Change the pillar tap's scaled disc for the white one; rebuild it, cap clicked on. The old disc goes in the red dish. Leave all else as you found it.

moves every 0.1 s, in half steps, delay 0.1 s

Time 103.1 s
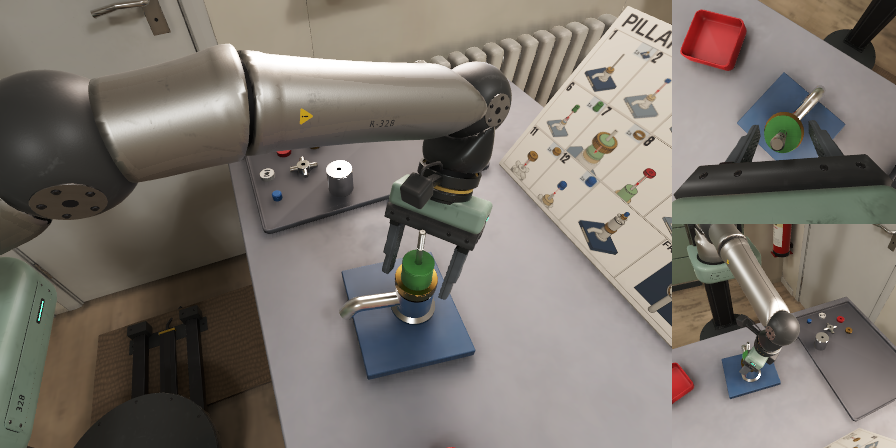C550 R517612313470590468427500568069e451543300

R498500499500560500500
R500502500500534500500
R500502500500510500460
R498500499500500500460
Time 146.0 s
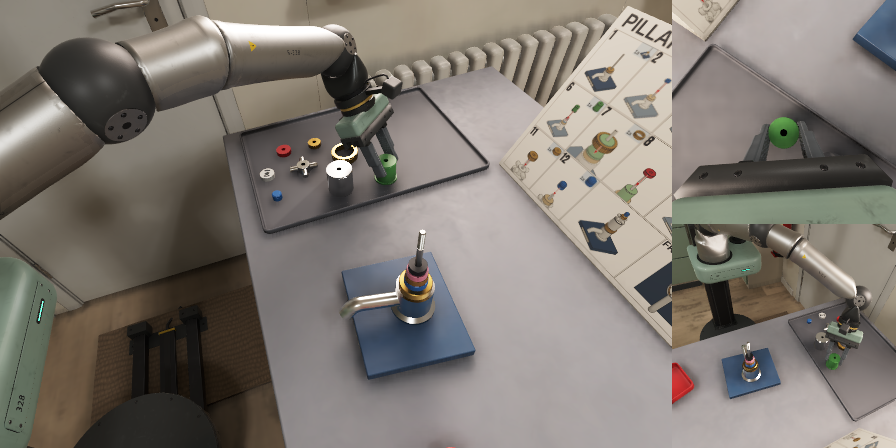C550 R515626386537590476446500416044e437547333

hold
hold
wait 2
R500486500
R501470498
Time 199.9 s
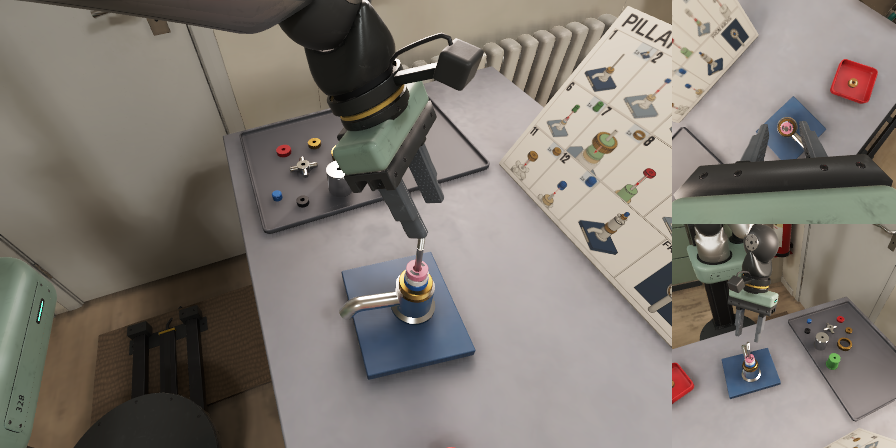C550 R517578316539590480454500411043e422496281

R446506572500504500495e488492528
R440530576
R440542576499504502500
R442548577
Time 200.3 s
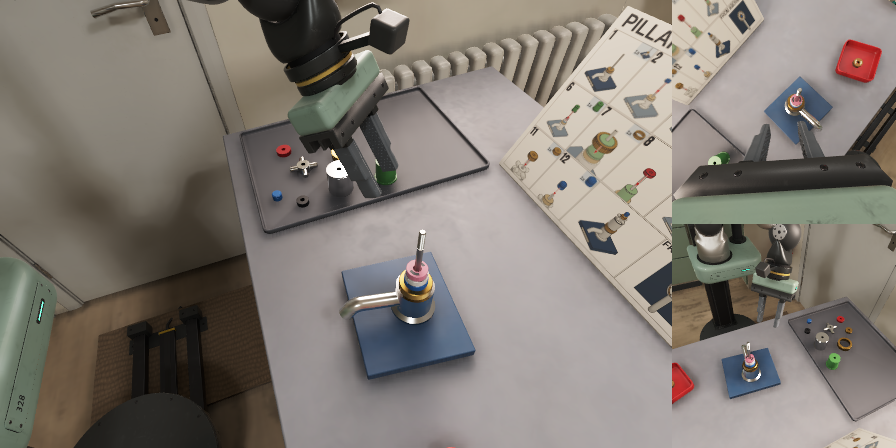C550 R504582333538590479451500413038e420495288

R445552574500502500500
R446556572500502500500
R446556572500504500500
R446558572
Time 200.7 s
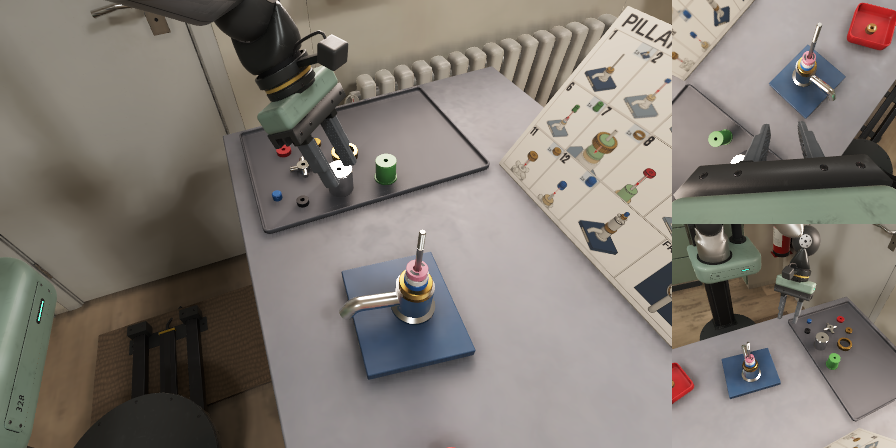C550 R492594349538590477449500414038e421499299

R446558570500502500500
R446560570500504500500
R447560568e514534552
R453564561500502500500
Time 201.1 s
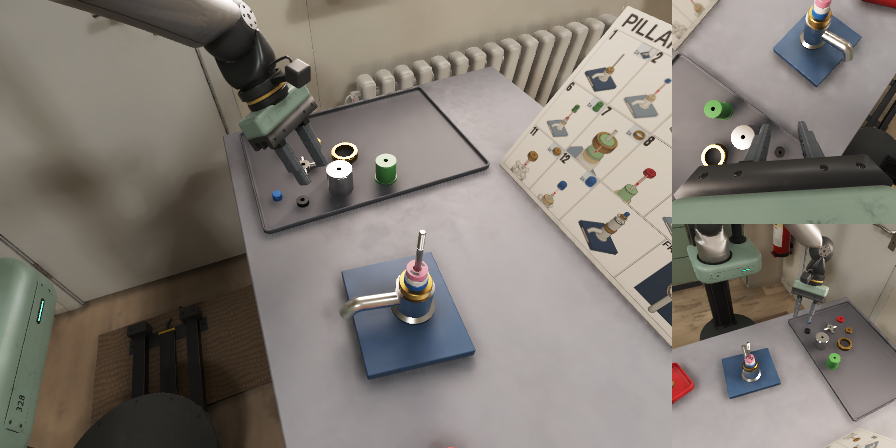C550 R480607364537590476447500415038e424505311

R463568548
R479566529
R491556510
R498540501502500501500
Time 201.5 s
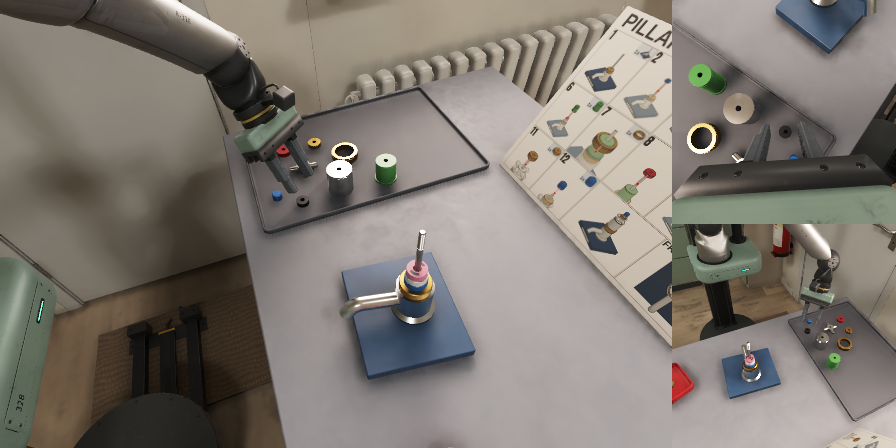C550 R475621371537590476447500415038e427513319

R499526502
R500512500
hold
hold
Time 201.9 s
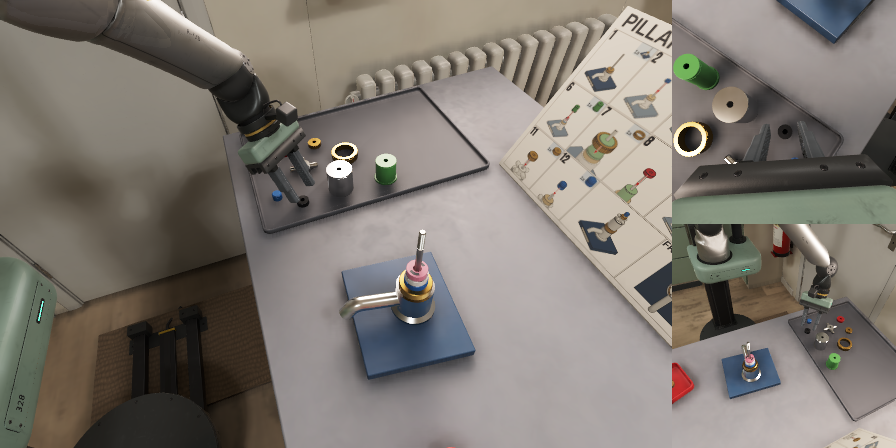C550 R474625371537590477447500415038e427514320

hold
R500508500
R500518500
R500524500
R500522500
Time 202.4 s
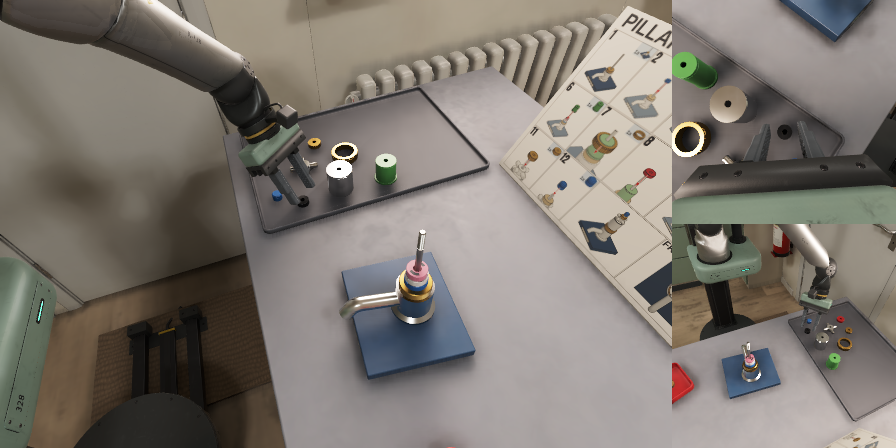C550 R474627371537590477447500415038e428516321

R501516498
R501512498
hold
hold
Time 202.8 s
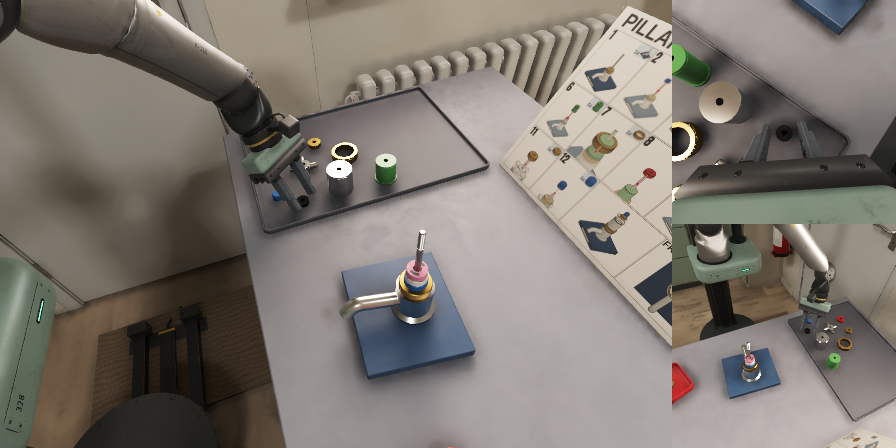C550 R474631371537590477447500415038e429517322

hold
R500500500500500500461
hold
hold
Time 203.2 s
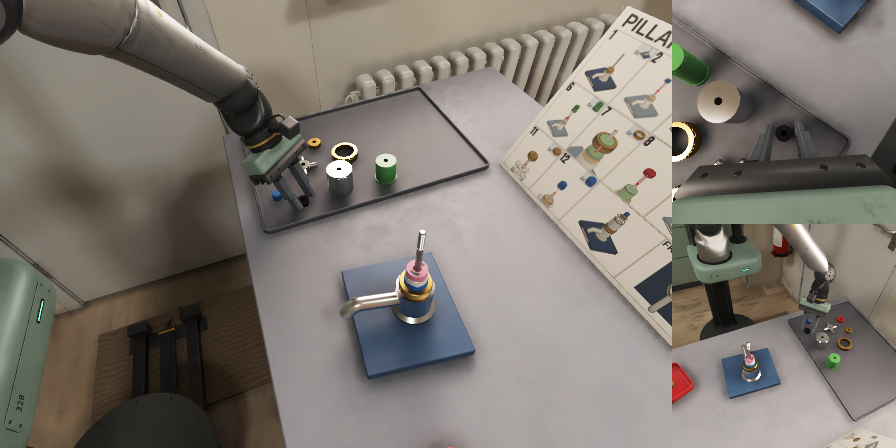C550 R474631371537590477447500415022e429517322

hold
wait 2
R500484500
R500464500
R501436498
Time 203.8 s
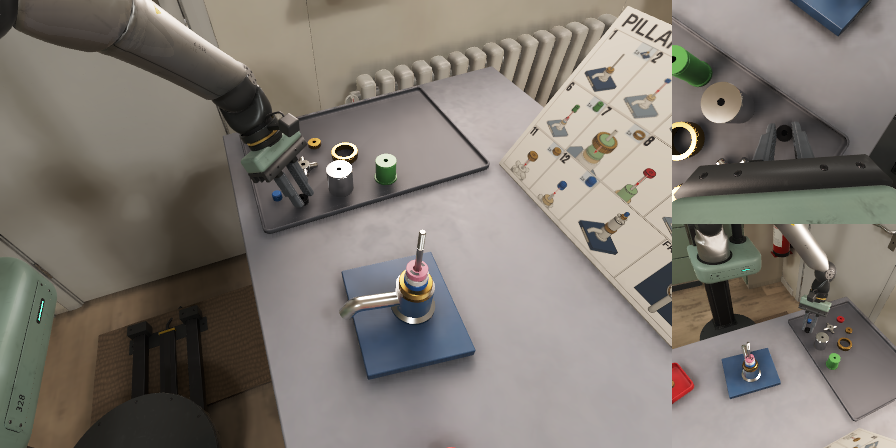C550 R474627371537590477447500415022e428515321

R504414493
R520408475e484456454
R537416452
R550428435
